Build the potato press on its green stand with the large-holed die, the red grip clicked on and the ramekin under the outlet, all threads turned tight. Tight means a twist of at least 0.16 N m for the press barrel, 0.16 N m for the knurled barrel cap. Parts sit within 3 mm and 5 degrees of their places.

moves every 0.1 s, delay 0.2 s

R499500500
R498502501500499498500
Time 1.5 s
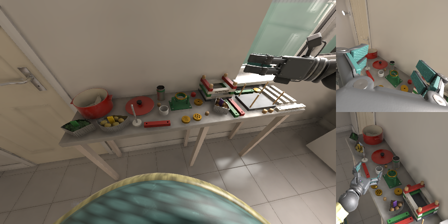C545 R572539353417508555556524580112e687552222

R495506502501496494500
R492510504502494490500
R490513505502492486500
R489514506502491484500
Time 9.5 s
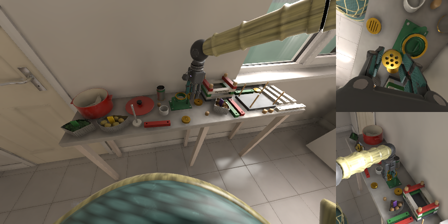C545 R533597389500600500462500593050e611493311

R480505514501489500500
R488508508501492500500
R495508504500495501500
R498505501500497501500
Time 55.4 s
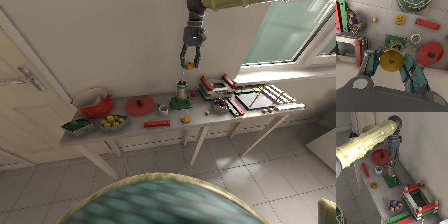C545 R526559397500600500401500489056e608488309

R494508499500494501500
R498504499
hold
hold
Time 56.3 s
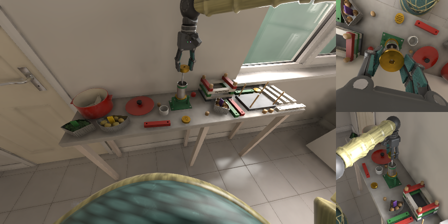C545 R522562396499600500402499480056e607490311

R500504500
R500504500
R500504500
R500504499
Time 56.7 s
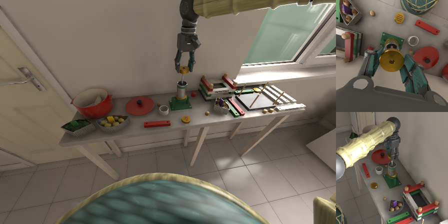C545 R522564396499600500402499480056e607490311

R500503499
R500502500
hold
hold
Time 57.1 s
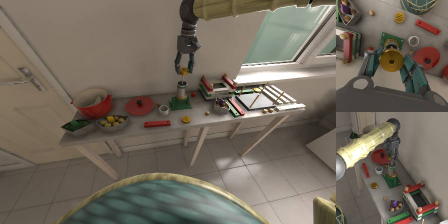C545 R522566396499600500402499480056e607491311

hold
R500504500500495500500
R500510500500490499500e505509506
R500515500500486499500
R499517500500484500500
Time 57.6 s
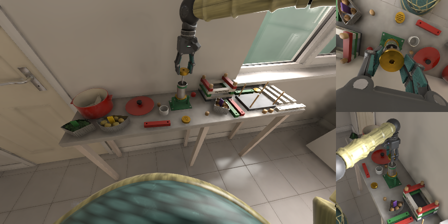C545 R522567396500600500403499475056e608492313

R499517499500485500500
R500515499501486500500
R500512500501488500500
R500510500500491500500e505510506
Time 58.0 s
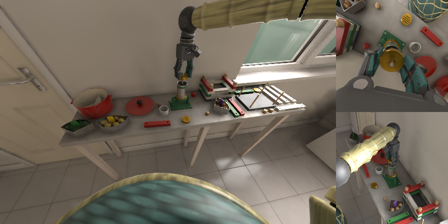C545 R522575396500600500411500454056e610497315

R500508500500494500500
R500506500500495500500
R499506499
R499506500
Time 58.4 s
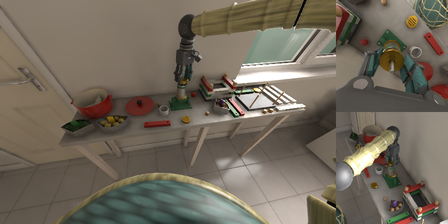C545 R522580396500600500418500443056e612500317

R500504500
R500500500500503500500
R500500500500515500500
R500500500500528500500e492490495
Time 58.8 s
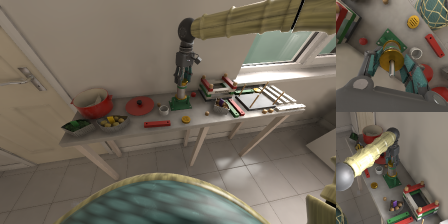C545 R522582396500600500418500442056e611501318

R500500500500539500500
R500500500500546500500e485481491
R500500499500549500500
R500500499499549500500e481479491
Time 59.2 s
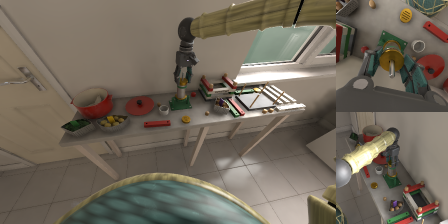C545 R522581396500600500401500485056e606494315

R499500499499550500500
R499500499500550500500e477479490
R499500499500549500500
R499500499500549500500
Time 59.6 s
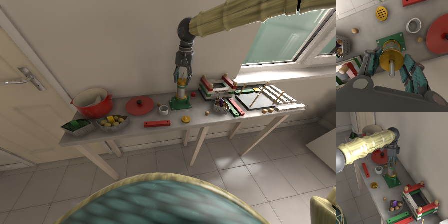C545 R522582396500600500418500558056e597485310

R499501499500549500500e471480488
R499501498499549500500
R499501498499549500500e467482489
R498501498499549499500e465484489
